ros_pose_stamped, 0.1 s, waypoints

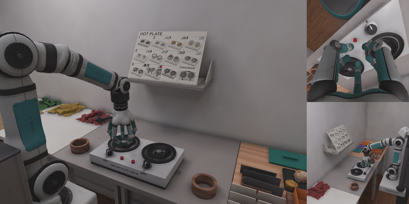R 424 -54 149, 0 0 -100, 100 -1 0, 44, tips 0 -30 147, 29 -10 147, 18 25 147, -18 24 147, -29 -9 147. Base. Camera -232 -540 609, 84 43 -33, 45 -89 -1
pose: {position: {x: 0.4237, y: -0.0545, z: 0.1493}, orientation: {x: -0.710, y: -0.704, z: 0.000, w: 0.000}}
gripper: {position: 0.0443}
thumb: {thumb_x: 0.0000, thumb_y: -0.0300, thumb_z: 0.1467}
index: {index_x: 0.0291, index_y: -0.0095, index_z: 0.1466}
middle: {middle_x: 0.0180, middle_y: 0.0246, middle_z: 0.1466}
ring: {ring_x: -0.0177, ring_y: 0.0242, ring_z: 0.1467}
little: {little_x: -0.0290, little_y: -0.0094, little_z: 0.1467}
base: {forward: 0.0000, left: 0.0000, turn_left: 0.000}

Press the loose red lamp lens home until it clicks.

finished: true
